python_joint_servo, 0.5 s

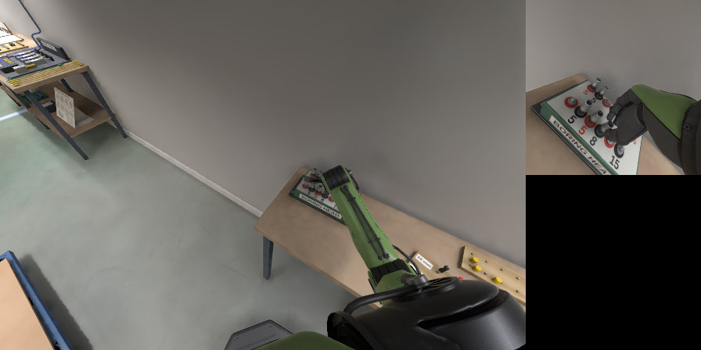R joints 10 29 93 -75 41, 519 -417 106, -1 -9 -100, 76 -65 5, 16, tips 16 31 125, 24 63 125, 6 62 125, -10 43 56. Torso joints 823. Base. Head -17 49. Camera 125 -23 756, 63 -20 -75, -30 -96 0
arm.servo_j([0.170, 0.511, 1.630, -1.313, 0.724])
arm.gripper.move(0.016)
arm.move_thumb(0.016, 0.031, 0.125)
arm.move_index(0.024, 0.063, 0.125)
arm.move_middle(0.006, 0.062, 0.125)
arm.move_ring(-0.010, 0.043, 0.056)
torso.move(0.823)
base.move(0.000, 0.000, 0.000)
head.move(-0.300, 0.850)

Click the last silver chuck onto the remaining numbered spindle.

arm.servo_j([0.180, 0.514, 1.649, -1.346, 0.727])
arm.gripper.move(0.019)
arm.move_thumb(0.015, 0.030, 0.124)
arm.move_index(0.024, 0.064, 0.125)
arm.move_middle(0.006, 0.064, 0.125)
arm.move_ring(-0.010, 0.040, 0.066)
base.move(0.000, 0.000, 0.001)
head.move(-0.297, 0.850)
